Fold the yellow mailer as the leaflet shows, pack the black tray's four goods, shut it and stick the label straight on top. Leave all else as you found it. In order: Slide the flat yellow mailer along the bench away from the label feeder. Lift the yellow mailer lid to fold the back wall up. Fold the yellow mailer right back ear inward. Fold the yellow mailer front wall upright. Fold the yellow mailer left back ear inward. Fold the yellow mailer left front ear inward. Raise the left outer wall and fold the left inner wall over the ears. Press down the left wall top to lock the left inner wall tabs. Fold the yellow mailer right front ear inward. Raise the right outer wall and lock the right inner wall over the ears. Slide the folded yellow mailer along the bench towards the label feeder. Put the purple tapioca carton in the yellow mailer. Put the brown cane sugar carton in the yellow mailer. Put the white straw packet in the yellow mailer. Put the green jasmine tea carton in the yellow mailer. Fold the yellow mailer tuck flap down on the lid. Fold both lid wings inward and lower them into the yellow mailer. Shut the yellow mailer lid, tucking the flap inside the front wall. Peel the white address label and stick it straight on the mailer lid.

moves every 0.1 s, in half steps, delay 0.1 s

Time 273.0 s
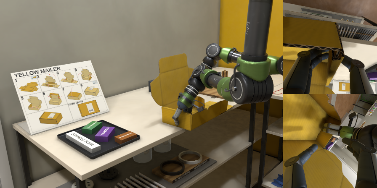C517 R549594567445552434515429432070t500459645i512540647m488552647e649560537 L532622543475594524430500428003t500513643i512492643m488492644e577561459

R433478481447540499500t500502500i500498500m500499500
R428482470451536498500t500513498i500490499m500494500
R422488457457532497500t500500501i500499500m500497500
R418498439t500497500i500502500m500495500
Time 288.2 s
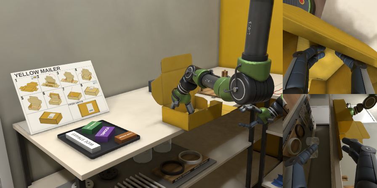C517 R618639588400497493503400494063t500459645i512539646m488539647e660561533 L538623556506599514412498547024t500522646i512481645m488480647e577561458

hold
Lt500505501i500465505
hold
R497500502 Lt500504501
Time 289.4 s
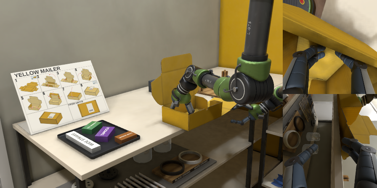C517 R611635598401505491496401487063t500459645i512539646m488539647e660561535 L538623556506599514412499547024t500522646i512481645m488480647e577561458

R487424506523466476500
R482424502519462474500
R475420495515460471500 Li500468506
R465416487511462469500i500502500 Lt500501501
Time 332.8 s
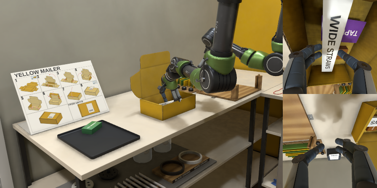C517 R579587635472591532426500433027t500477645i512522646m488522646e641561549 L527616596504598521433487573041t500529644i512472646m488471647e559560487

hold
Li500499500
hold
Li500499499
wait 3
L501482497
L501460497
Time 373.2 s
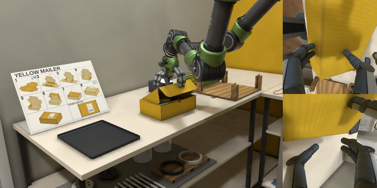C517 R514603620452568444459426446058t500462646i512537647m488537646e598538586 L533592592512598485437520575073t500543647i512454648m488453648e556555505

R486516464496500500500 L496512500514500510500t500499499i500504499m500504499
L496512500515500512500t500502499i500500499m500501499
L497512502515500512500t500504500i500499500m500499500
L497514502516500514500t500506500i500498500m500499500
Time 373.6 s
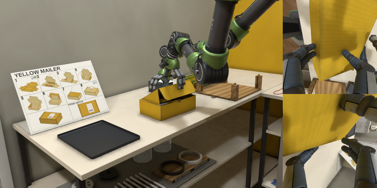C517 R510606612453564440460423450060t500461646i512538647m488538646e596536584 L532593592507599492437511576069t500541646i512456647m488455647e557556501

L497514502517500515500t500502500i500502500m500503500
L498514501518500517500i500504500
L498514501520500516500t500496500i500501500m500501500
Rt500500499 L497512502519500514500t500494500i500505500m500505500
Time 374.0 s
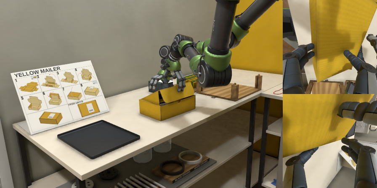C517 R510606612453564440460423450060t500461646i512538647m488538646e596536584 L532595593500600499436501577075t500545645i512453646m488453647e559558496

L497510502516500514500m500505500
L496508505515500512500
R502500499 L496508505512500511500
hold
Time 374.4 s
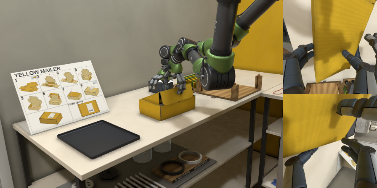C517 R510606612452564440460423449060t500461645i512538647m488538646e595536584 L531597593494600507436490576071t500540645i512452646m488452646e560559492

hold
hold
Rt500501501 L495502503504500502500
hold
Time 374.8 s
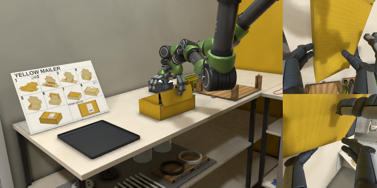C517 R510606612452564440460423449060t500461645i512538647m488538646e595536585 L531597593491599510437486576072t500540645i512451646m488451646e561559490

hold
L497502502
hold
hold
hold
hold
hold
hold
hold
hold
hold
Rt500501499
hold
hold
hold
hold
hold
hold
Rt500500501
hold
hold
Rt500501500
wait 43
Rt500501499
hold
hold
hold
hold
Rt500501500
Rt500501501
hold
hold
hold
hold
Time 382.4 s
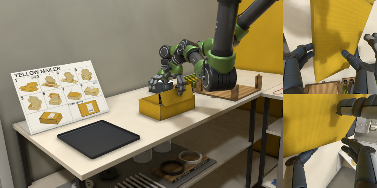C517 R510606612452564440460424449060t500461646i512538647m488538646e595536585 L531598593491599511437486576072t500540645i512451646m488451646e561559490

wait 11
L493500500494502494500
L490498499485504488500
L485490503479504482500
L484480508476502482500t500499500
L487480509t500498500i500507501m500507501
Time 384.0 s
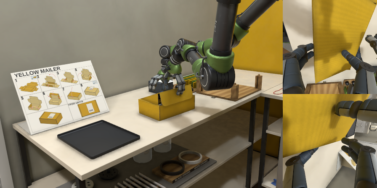C517 R510606612452564440460423449059t500461646i512538647m488538646e595536585 L530598593496600505437494577071t500540645i512452646m488451646e560559493

L491486508490500492500t500497499i500508500m500508500
Rt500500499 Lt500497499
L497496502t500497499i500509500m500509500
Lt500492499i500513500m500514500
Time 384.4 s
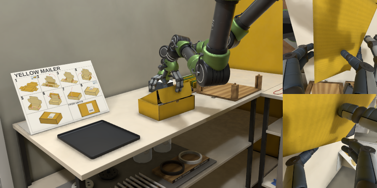C517 R510606612452564440460423449059t500461646i512538647m488538646e595536585 L529596594502600497437504578067t500537645i512453646m488453646e557557499

Lt500492499i500514500
Lt500491499i500515499m500515499
Lt500491499i500515499m500515499
Rt500500501 Lt500490498i500515498m500515498
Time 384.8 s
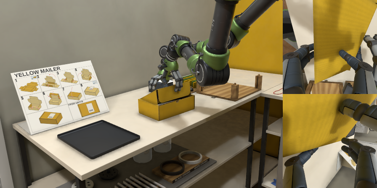C517 R509606612452564440461423449060t500461645i512538647m488538646e595536585 L529595594503600497437504578057t500532644i512459647m488458647e557557499

Lt500488498i500515498m500515498
Lt500491499i500511499m500511499
Lt500496500i500507500m500507500
Lt500499501i500504500m500504500
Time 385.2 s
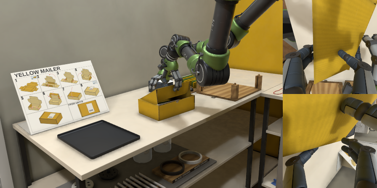C517 R510606612452564440460423449060t500461646i512538647m488538646e595536585 L529595594502600498437503578047t500529644i512465646m488465646e557557499

Lt500500501i500503500m500503500
Rt500499500 L502514492509502506500t500501500i500502499m500502499
L503528482519506514500t500503501i500502500
L505534478521506518500t500511501i500496500m500497500
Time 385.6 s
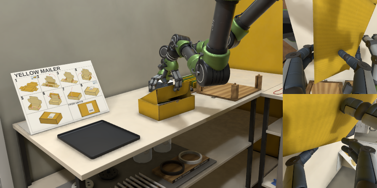C517 R510606612452564440460423449060t500461646i512538647m488538646e595536585 L529595594501600498437502578050t500530645i512464647m488463647e558557499

L506530477520504516500t500507501i500501500m500501500
L505522482t500513500i500495499m500495500
L504514488505502504500t500508500i500499500m500499500
L503508491500500500500t500513500i500493500m500494500
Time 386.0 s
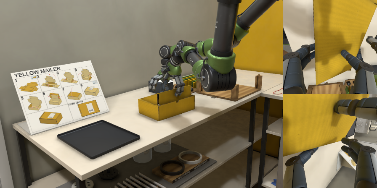C517 R510606612452564440460423449060t500461646i512538647m488538646e595536585 L530599591493599509439489579063t500539645i512459647m488459647e560560489

L505504492i500496500
L506504491496500498500t500511500i500494500m500493500
L506502491496500498500t500508499m500496500
L506502491495500496500t500508499i500496500m500496500
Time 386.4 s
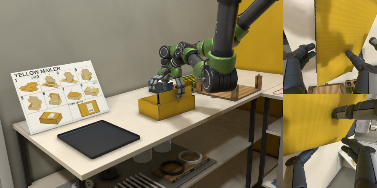C517 R510606612452564440460423450060t500461646i512538647m488538646e595536585 L530601590493599509439489579081t500552645i512453647m488453647e561560487

L506502491t500502500i500498500m500499500
L507508493495500496500t500496501i500502500m500502500
L507516493494500494500t500489501i500507500m500507500
L506526494487500491500t500480501i500513500m500512500
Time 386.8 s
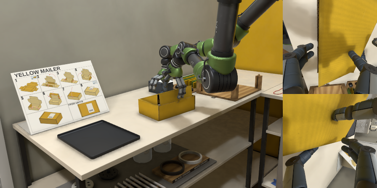C517 R510606612453564440460423450060t500461646i512538647m488538646e595536585 L531601589495600507439492579091t500558645i512450647m488450647e561560487

L504536495481500486500t500472499i500518499m500518499
L502532496481500486500t500498500i500495500m500495500
Li500493500m500494500
Li500493499m500494499
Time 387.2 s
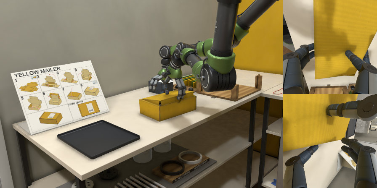C517 R510606612453564440460423450060t500460646i512538647m488538646e595536585 L532603589499600502439498579077t500550645i512456647m488455647e560559490

L501510497t500498501i500497500m500497500
Lt500498501
Li500501500m500501500
hold
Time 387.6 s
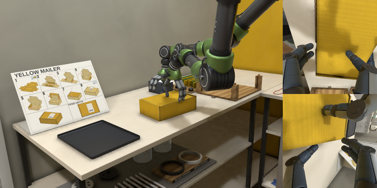C517 R510606612453564440460423450060t500460646i512538647m488538646e595536585 L532605588502600498439502579083t500551645i512450647m488450647e559559491

Lt500497501
R503498501t500503500i500498500m500498500 Lt500496501i500502500m500502500
R515482524499510503500t500511500i500489500m500489500 L502500496t500488500i500511500m500510500
R534464552500524504500t500512500i500488500m500488500 L502492496i500512500m500512500
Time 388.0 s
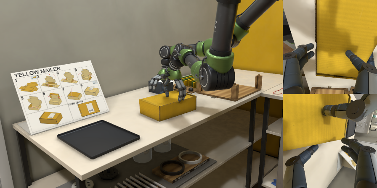C517 R510606612453564440460423450060t500461646i512538647m488538646e595536585 L532605588502600498439502579082t500551646i512451647m488451647e559559491

R550466577500546512500t500512500i500488500m500488500 L501474497t500488500i500512500m500512500
R559482588501564521500t500503500i500499500m500499500 L499456498497500495500t500488500i500512500m500512500
R563500590501578528500t500510497i500493498m500493498 L492450505496496491500t500488500i500512500m500512500
R563510590502584532500t500505500i500495500m500495500 L485456510496490483500t500488500i500512500m500512500
